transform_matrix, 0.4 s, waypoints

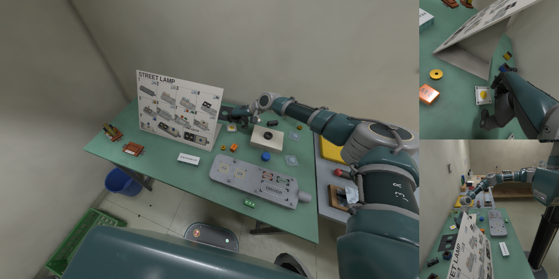R 627 -27 897, 1 1 -100, 35 93 1, 35, tips 15 12 111, 15 81 112, 6 43 74, -10 40 66, -21 39 60. Base. Camera 125 11 1459, 56 12 -82, 20 -98 0
matrix: -0.935 0.355 0.008 0.627 0.355 0.935 0.009 -0.027 -0.004 0.012 -1.000 0.897; gripper: 0.035; thumb: 0.015 0.012 0.111; index: 0.015 0.081 0.112; middle: 0.006 0.043 0.074; ring: -0.010 0.040 0.066; little: -0.021 0.039 0.060
base: 0.000 0.000 0.000

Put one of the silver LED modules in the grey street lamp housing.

matrix: -0.988 -0.152 0.005 0.638 -0.152 0.988 0.011 -0.013 -0.006 0.010 -1.000 0.897
